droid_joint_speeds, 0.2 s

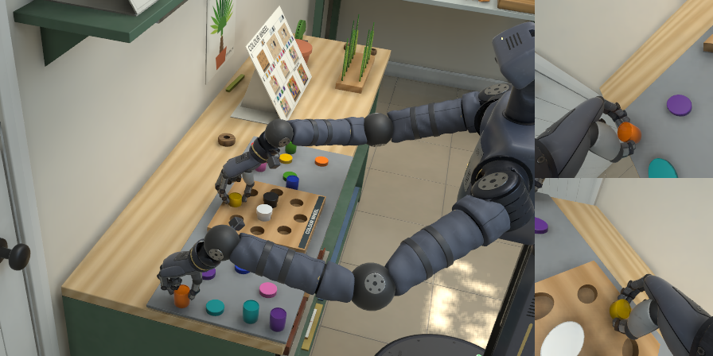R joints 65 0 -56 56 34 -67 26, 699 41 54, 0 0 -100, 94 33 0, 30, tips 15 24 125, 24 70 125, 6 70 125, -10 41 57, -22 40 52. L joints 57 41 -35 56 60 -63 -13, 701 420 49, 0 0 -100, -98 18 -1, 32, tips 15 -23 125, 24 -70 126, 6 -69 126, -10 -41 66, -22 -39 59. Torso joints 630. Base. Camera 277 1460 1111, 19 -81 -55, -96 -27 7

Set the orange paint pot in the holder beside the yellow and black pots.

[0.01, 0.00, 0.00, 0.00, 0.00, -0.01, 0.00, 0.64, 0.000, -0.016, -0.003, -0.001, 0.018, -0.004, 0.000, 0.017, -0.004, 0.000, 0.000, 0.000, 0.000, 0.000, 0.000, -0.02, 0.01, 0.00, 0.02, 0.00, 0.01, 0.01, 0.75, 0.005, -0.025, -0.009, -0.005, -0.007, -0.004, 0.000, -0.006, -0.008, 0.000, 0.000, 0.000, 0.004, 0.000, -0.005, 0.000, 0.000, 0.000, 0.00]
